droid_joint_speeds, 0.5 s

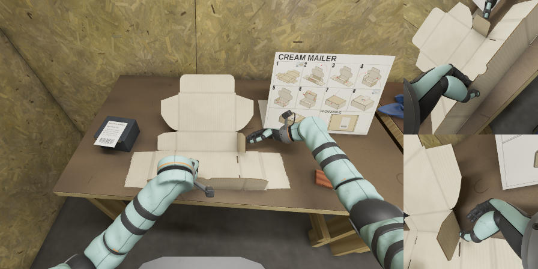R joints 37 30 -14 60 104 -77 62, 560 -182 825, -22 92 -33, 78 -4 -63, 29, tips 13 19 104, 17 61 105, 3 61 105. L joints 20 7 -37 116 35 -116 74, 391 27 837, -9 -1 -100, -98 16 9, 0, tips 14 -31 104, 18 -41 105, 5 -40 102. Torso joints 269. Base. Head 0 45. Camera 123 -1 1391, 63 0 -77, 0 -100 0

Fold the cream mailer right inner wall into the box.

[-0.56, 0.28, 0.06, 1.14, -0.80, 0.37, -0.20, 0.00, 0.000, -0.052, 0.000, 0.000, 0.051, 0.001, 0.000, 0.051, 0.000, 0.00, 0.00, 0.00, 0.00, 0.00, 0.00, 0.00, 1.00, 0.000, 0.000, 0.000, 0.000, 0.000, 0.000, 0.000, 0.000, 0.000, 0.000, 0.000, 0.000, 0.000, 0.00, 0.00]
